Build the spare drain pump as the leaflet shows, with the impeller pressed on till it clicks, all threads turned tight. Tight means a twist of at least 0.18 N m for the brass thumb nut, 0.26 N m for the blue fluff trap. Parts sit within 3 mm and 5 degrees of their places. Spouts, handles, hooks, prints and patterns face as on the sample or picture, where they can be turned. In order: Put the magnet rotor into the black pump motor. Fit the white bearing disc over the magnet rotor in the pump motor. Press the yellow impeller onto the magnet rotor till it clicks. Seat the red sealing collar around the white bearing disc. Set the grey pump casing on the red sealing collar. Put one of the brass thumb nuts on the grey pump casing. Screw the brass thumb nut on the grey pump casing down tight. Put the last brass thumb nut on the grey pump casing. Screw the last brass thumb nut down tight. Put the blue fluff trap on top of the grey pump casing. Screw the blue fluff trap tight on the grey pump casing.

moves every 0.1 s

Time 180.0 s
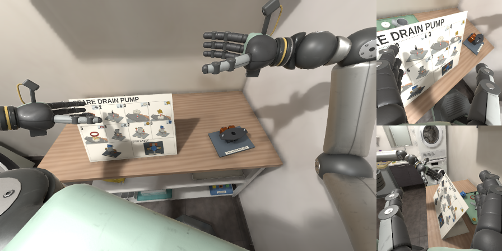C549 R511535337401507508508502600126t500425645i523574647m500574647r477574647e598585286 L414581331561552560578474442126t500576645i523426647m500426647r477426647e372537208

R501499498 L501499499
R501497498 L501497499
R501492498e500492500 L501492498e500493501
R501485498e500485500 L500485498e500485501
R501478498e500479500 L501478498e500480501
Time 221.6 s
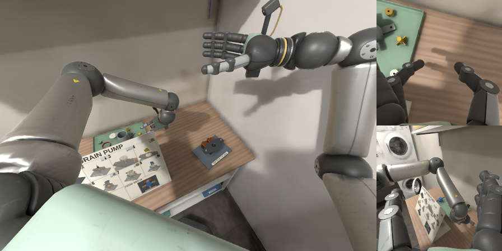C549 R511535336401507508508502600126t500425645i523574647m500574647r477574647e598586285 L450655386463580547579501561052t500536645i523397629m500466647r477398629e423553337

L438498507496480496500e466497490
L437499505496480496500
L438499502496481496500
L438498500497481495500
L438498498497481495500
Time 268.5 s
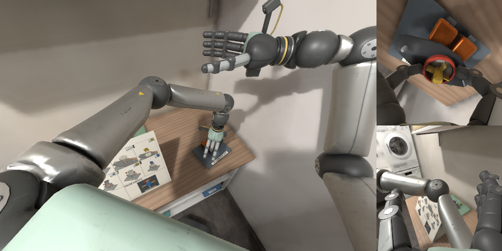C549 R511534336401507508508502600126t500425645i523574647m500574647r477574647e597585285 L534667356499600499536501593049t500534630i523398629m500467631r477398629e471562335

Lt500500502m500502500
Lt500500505i500504503m500505500r500503503
Lt500498504i500506505m500506499r500506505
Li500506505
Lt500496499i500506505m500506497r500506505
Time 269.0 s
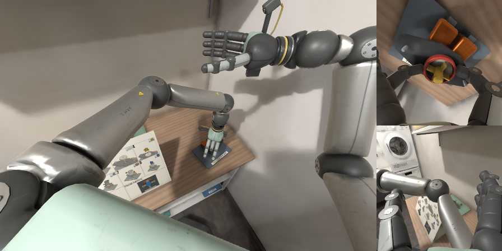C549 R511534336401507508508502600126t500425645i523574647m500574647r477574647e597585285 L534667356499600499536501593048t500535633i523402633m500469632r477402633e471562335

Lt500496498i500506505r500506505
Li500507505r500507505
Li500507504r500507505
Li500507504
L499497499t500497498i500507504r500504503
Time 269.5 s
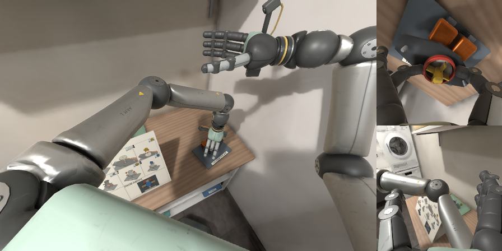C549 R511534336401507508508502600126t500425645i523574647m500574647r477574647e597585285 L534667356499600499536501593047t500534632i523413640m500469631r477411640e471562335

L499493499i500507504
L499491499i500507503r500501500
L499490499t500496497i500505502m500507498r500499499
L499488498i500504502m500506499
L499484498
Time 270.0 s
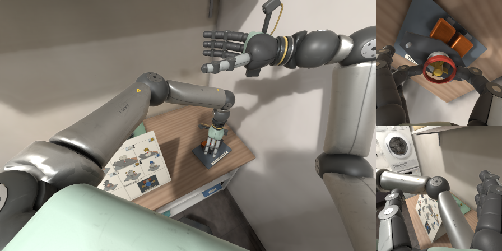C549 R511534336401507508508502600126t500425645i523574647m500574647r477574647e597585285 L534662356499600499536501593047t500534630i523421645m500469631r477416643e470560335

L499483499
L499485499
L499491498
hold
L499498499
hold
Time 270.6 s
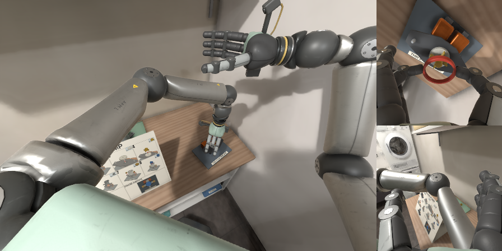C549 R511534336401507508508502600126t500425645i523574647m500574647r477574647e597585285 L534657356499600499536501593047t500534630i523422645m500469631r477416643e469556336

hold
L497491500
L493486503e497487502
L481497511e489487504
Re500499500 L467513518
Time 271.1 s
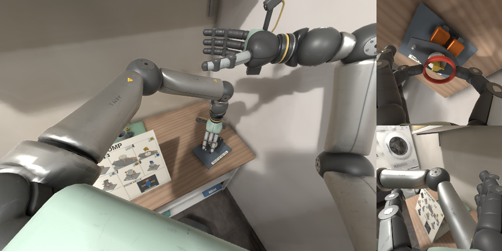C549 R511533336401507508508502600126t500425645i523574647m500574647r477574647e597583286 L528654360499600500536501593047t500534630i523422645m500469631r477416643e466550337

L456522525
L453525528501500499500e470518507
L454527526e470524504
L458523524e479516503
L466521519e487512501
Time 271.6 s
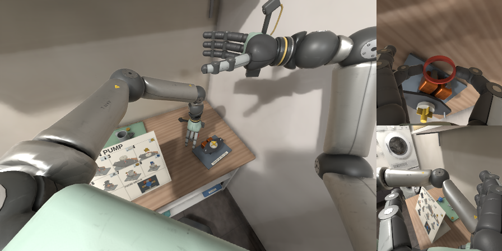C549 R511535336401507508508502600126t500425645i523574647m500574647r477574647e598585285 L505669374500600500536500593047t500534630i523422645m500469631r477416643e452559339

L475519514
L484514509
L490509505
L495505501
hold
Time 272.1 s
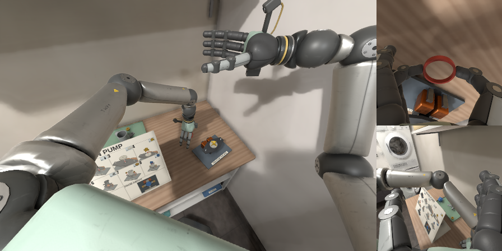C549 R511534336401507508508502600126t500425645i523574647m500574647r477574647e598585285 L498675378500600500536500593047t500534630i523422645m500469631r477416643e448562339

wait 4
L501498498
hold
hold
hold
L499506499
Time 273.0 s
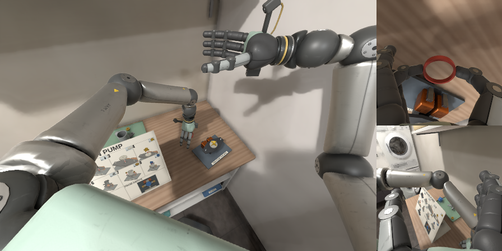C549 R511534336401507508508502600126t500425645i523574647m500574647r477574647e598585285 L499675377500600500536500593047t500534630i523422645m500469631r477416643e448562339

L499513499
L500517498
L500518498
L499515499
L499510499
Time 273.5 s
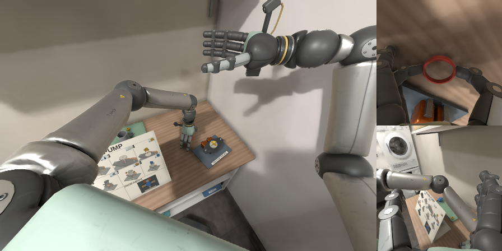C549 R511534336401507508508502600126t500425645i523574647m500574647r477574647e598585285 L499682377500600500536500593047t500534630i523422645m500469631r477416643e451568338

L499509498
L499510497
hold
L499509497m500508497
hold
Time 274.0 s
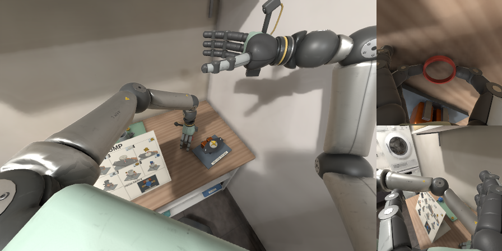C549 R511534336401507508508502600126t500425645i523574647m500574647r477574647e597585285 L499684378498600498536503593047t500534630i523419643m500469631r477415642e454569338

hold
L498503496t500497500i500503502m500506499r500496497
L498499496t500499500i500501501m500502500r500499500
L498499498t500500501i500499500m500499500
L499498498m500499500
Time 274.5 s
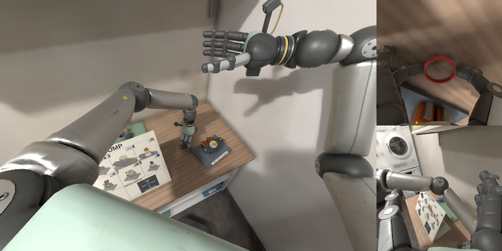C549 R511534336401507508508502600126t500425645i523574647m500574647r477574647e597585285 L499683377499600498536502593048t500534630i523418644m500469631r477414642e453569338

L499492498t500501501m500499500r500502501
L499486498t500501502i500501500m500499501r500501501
L499484499t500504505i500498499m500496505r500499499
L500487499m500496506r500497498
L500492499500500500500t500501502i500492495r500492495
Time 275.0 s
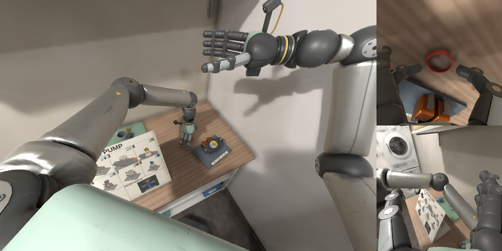C549 R511534336401507508508502600126t500425645i523574647m500574647r477574647e598585285 L498678377500600500536500593055t500537634i523417643m500465634r477415642e449565339

Li500489493r500488492
Lt500499499i500488492m500501500r500490492
Lt500500499i500489491r500493495
Li500492493
hold
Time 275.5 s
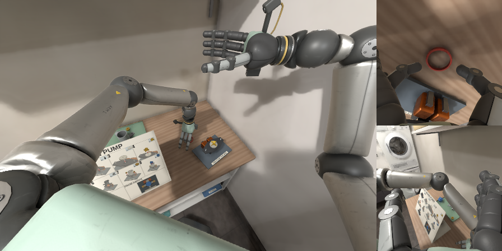C549 R511534336401507508508502600126t500425645i523574647m500574647r477574647e598585285 L499677377500600500536500593056t500538635i523402632m500464637r477403634e449564339

L499495499t500497495i500496497m500503495r500495495
L499487499t500493494m500507494
L504478496500499500500t500490495m500509495
L512472491500497500500t500491497m500510498r500498498
L522467485499494500500m500506499
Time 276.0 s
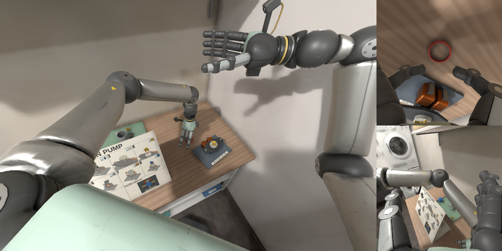C549 R511534336401507508508502600126t500425645i523574647m500574647r477574647e598585285 L501669376500600500534500594039t500529629i523397629m500473631r477398629e448560339

L531467479499492501500t500496500m500505500
L539470475499490501500t500495501m500505500
L543474473498489500500t500497500m500503499e531490497
L542481473498490500500t500491497i500502502m500512494r500502502
L538488475499492500500t500499500i500500499m500501500r500499500e533494495
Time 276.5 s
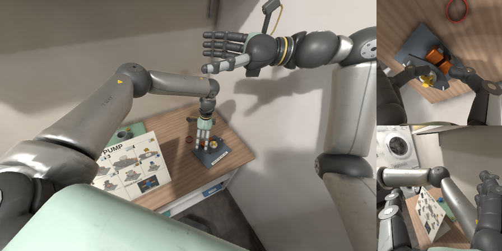C549 R511535336401507508508502600126t500425645i523574647m500574647r477574647e597585285 L521655364500600498517502599024t500523628i523398630m500481629r477398629e459554338

L532497479499493500500t500501500m500502500e531497493
L525504484499495500500t500494498i500501501m500510497r500504503e527503493
L516509488500497500500t500500501i500496496m500498502r500501500
L509509492500498500500i500496496m500496502
L505506496r500497498
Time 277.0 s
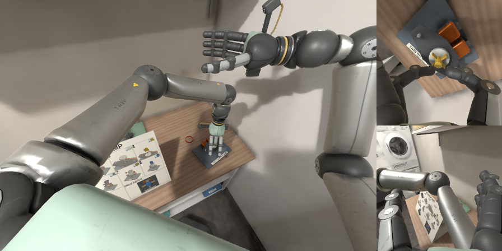C549 R511534336401507508508502600126t500425645i523574647m500574647r477574647e597585285 L533657356499600497509503600016t500520628i523400632m500486629r477400631e470555336

Li500497498r500499500
Li500498498r500499500
Li500497497
hold
hold
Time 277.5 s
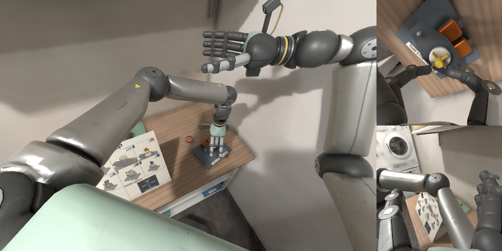C549 R511534336401507508508502600126t500425645i523574647m500574647r477574647e597585285 L534658356499600497508503600023t500522629i523398629m500480631r477398630e471555335

hold
L498499499
hold
L498499499
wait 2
L499507499
L500514499
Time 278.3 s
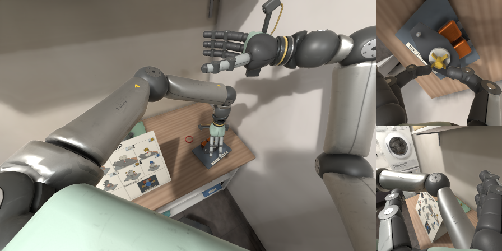C549 R511534336401507508508502600126t500425645i523574647m500574647r477574647e597585285 L534659356499600497508503600024t500522629i523397629m500480631r477398630e471556336

L500517498
L500514499
L499512499
L498508499
L498507499
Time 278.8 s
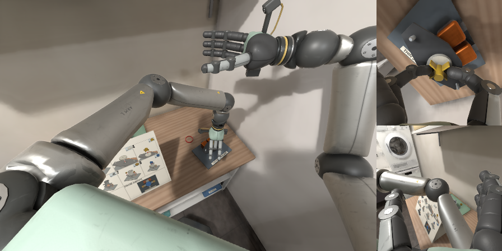C549 R511534336401507508508502600126t500425645i523574647m500574647r477574647e597585285 L534666356499600497508503600023t500522629i523397629m500480630r477398630e472560335

L498509498
L497512498
L497514498m500499501
L496517497m500499502
L496520497t500500502i500501501m500502501
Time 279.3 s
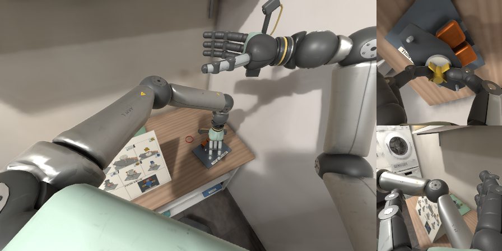C549 R511534336401507508508501600126t500425645i523574647m500574647r477574647e598585286 L534667357500600498508502600023t500520626i523397629m500480628r477398630e473562335

Lt500497501i500505504m500508499r500502502
Lt500492500i500506505m500515496r500505504
Lt500488498i500506505m500521492r500507506
Lt500490500i500506505m500517495r500507506
Lt500495503i500506505m500512499r500506505
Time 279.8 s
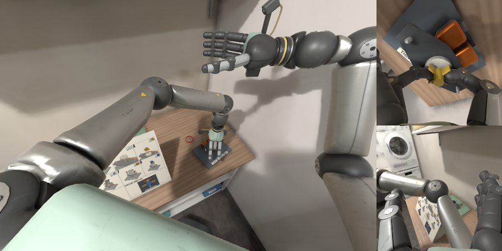C549 R511535337401507508508502600126t500425645i523574647m500574647r477574647e598585286 L534669358500600498508502600010t500515621i523403634m500487623r477403634e473562335

L496513497t500498505i500507505m500506502r500506505
L497508497t500501506i500507504m500503504
L497502497t500503506i500507504m500499505r500504502
L498497498t500504506i500507504m500497505r500503502
L499491498t500504505i500507504r500503502
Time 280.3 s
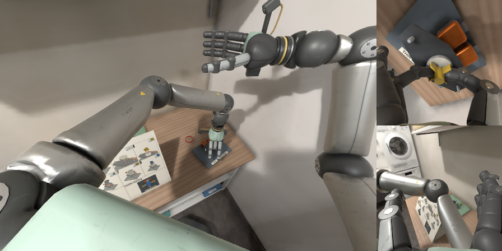C549 R511534337401507508508502600126t500425645i523574647m500574647r477574647e597585285 L534667356499600497508503600011t500516625i523414641m500486627r477412640e472561335

L499484498t500501503i500504502m500501502r500502501
L499479498t500504502i500497498m500495502r500497498
L499480498i500486491m500496502r500488491
L499486498t500504501m500495501
L498493499i500487491r500490492
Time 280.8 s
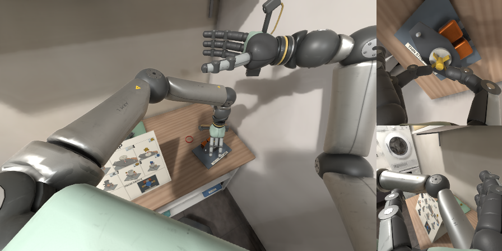C549 R511534336401507508508501600126t500425645i523574647m500574647r477574647e597585285 L534659356499600497508503600021t500520628i523408637m500482630r477405635e471557336

Li500490492r500493494
hold
L500500499
hold
hold
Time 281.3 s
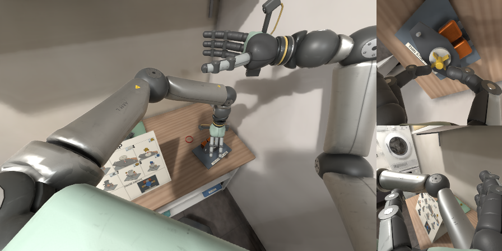C549 R511534336401507508508502600126t500425645i523574647m500574647r477574647e597585285 L534659356499600497508503600023t500521629i523398629m500480630r477398630e471556335

L499498499502500500500t500496500m500503500
L499498499503500500500t500494500m500505500
L499498499
L499498499t500496500m500505500
Lt500497500m500505500
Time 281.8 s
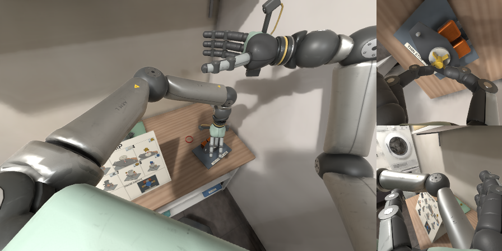C549 R511534336401507508508502600126t500425645i523574647m500574647r477574647e597585285 L534658356499600499508501600013t500516629i523398629m500485630r477398629e470556336

L499500499t500497500m500505500
Lt500497500m500505500
Lt500496500m500505500
Lt500496500m500505500
Lt500496500m500505500
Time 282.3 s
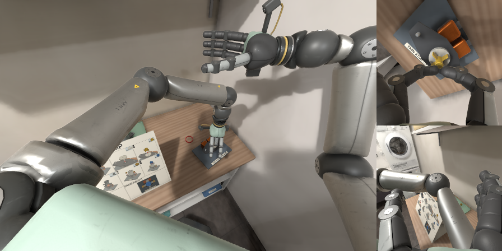C549 R511534336401507508508502600126t500425645i523574647m500574647r477574647e597585285 L534658356499600499508501600003t500513629i523398629m500492631r477398629e470556336

Lt500496500
L499502498t500495499
L499504497t500500499
L499506498t500498498i500503503m500504498r500502502
L499506499i500504504r500505504
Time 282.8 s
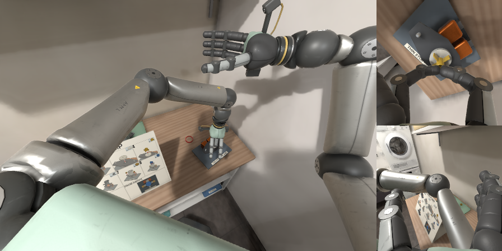C549 R511534336401507508508502600126t500425645i523574647m500574647r477574647e597585285 L534660356499600499508501600000t500510629i523398629m500495631r477398629e470557336

L498507498t500495497i500505504m500509495r500506505
L497510498t500488493i500506505m500519487r500506505
L497513499500500500500t500483488i500506505m500527478r500506505
L497515499t500483488i500506505m500527478r500507505
L496517498t500483490i500507505m500527480r500507505
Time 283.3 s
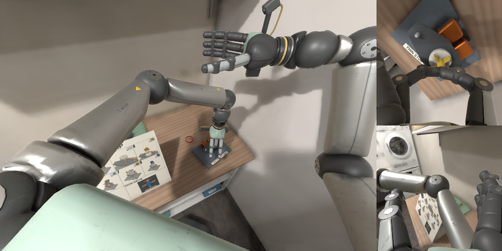C549 R511534337401507508508501600126t500425645i523574647m500574647r477574647e598585286 L534661357500600500508500600000t500508625i523406636m500496627r477407637e471558337

L496519498t500484490i500504503r500507504
L496519498i500503502m500527481r500507504
Li500502501r500506503
Lr500506503
Lt500484491i500502501r500506503
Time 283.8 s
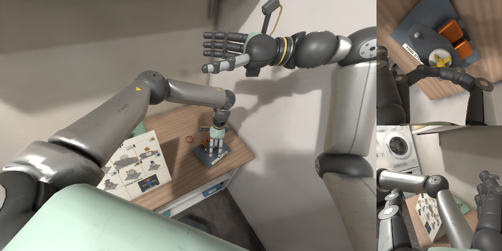C549 R511534337401507508508501600126t500425645i523574647m500574647r477574647e598585287 L535661357500600501508499600000t500508625i523412640m500496626r477417642e471558337

L496518498i500503501m500526482
L496511498t500493499i500498499m500515493r500497498
L494503498t500512506i500490493m500490507r500486492
L489493503499501501500t500526509i500487491m500469510r500482489e493491502
L481486510500502500500t500527509m500467510r500487491
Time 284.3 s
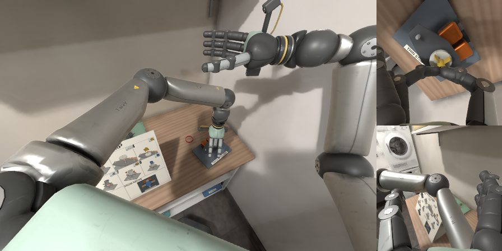C549 R511533337401507508508502600126t500425645i523574647m500574647r477574647e597584286 L532659357499600500509500600007t500515629i523405636m500490631r477408638e469555336

L468490518500504500500t500527506i500492493m500468506r500489491
L458500524500506500500t500515503m500486502
L455511526500507500500t500507501m500496500
L457516528500506500500i500496496m500501500
L462519525500505500500i500496496
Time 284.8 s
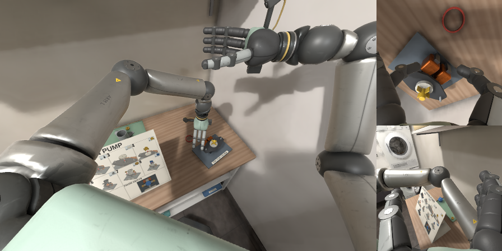C549 R511532336401507508508501600126t500425645i523574647m500574647r477574647e598583286 L513660369500600500519500598059t500539635i523401632m500462637r477398629e454553339

L468519521500504500500
L475517515500503500500
L481515511501502500500
L488512506
L493508504
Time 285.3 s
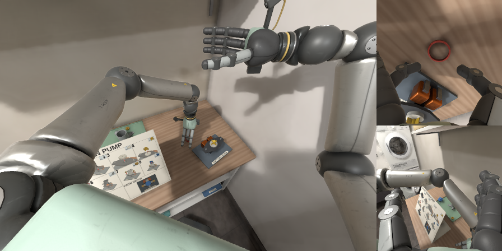C549 R511532336401507508508502600126t500425645i523574647m500574647r477574647e598584286 L500669377500600500524501597058t500539635i523400632m500462637r477398629e449558339

L496504502
hold
hold
L500499498
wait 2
L501499498
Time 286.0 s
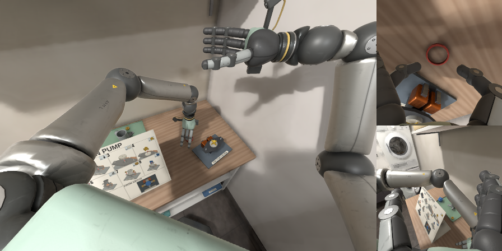C549 R511532336401507508508502600126t500425645i523574647m500574647r477574647e598584286 L499670378500600500524500597058t500539635i523400632m500462637r477398629e448558339

hold
hold
hold
L499508497
L499516496e509510498
L499522496
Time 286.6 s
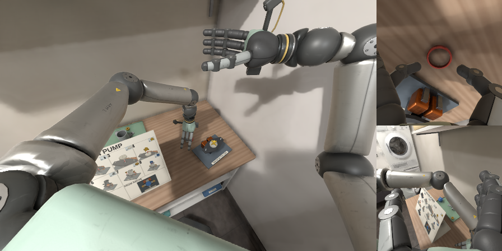C549 R511534336401507508508502600126t500425645i523574647m500574647r477574647e598585285 L499676377499600500524500597058t500539635i523400632m500463637r477398629e450562339

L500523499
L500521498
L501511499
L500505499
hold
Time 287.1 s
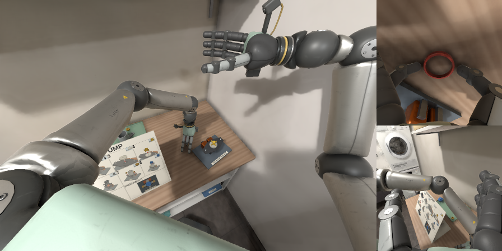C549 R511534336401507508508502600126t500425645i523574647m500574647r477574647e598585285 L499684377499600500524500597058t500538635i523400632m500462637r477398629e453568338

L499501498m500501500
hold
Lt500498499i500497497m500503498
L499502499t500495494m500506494
L499504499
L499504498m500504496
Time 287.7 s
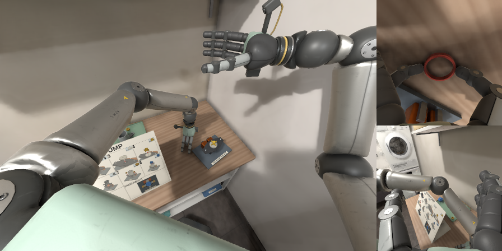C549 R511534336401507508508502600126t500425645i523574647m500574647r477574647e598585285 L499685377500600500524500597049t500535630i523401632m500468632r477398629e453568338

L500502498t500498500m500499500
Lt500501504i500498498m500503500r500503502
Lt500501505i500500499r500504504
Lt500499502i500501501m500504498r500504504
Li500501501m500504498r500505504
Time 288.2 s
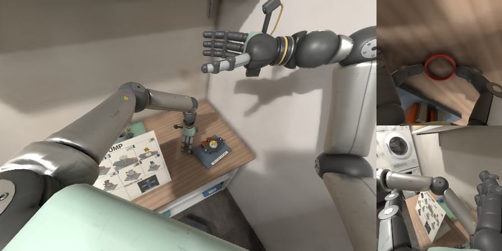C549 R511534336401507508508501600126t500425645i523574647m500574647r477574647e598585285 L499685378499600500524500597049t500535632i523403634m500469631r477400632e453569338

L499501498t500498500
L499493498t500497498i500501501r500503502
L500482498r500506504
L503467498
L506457494
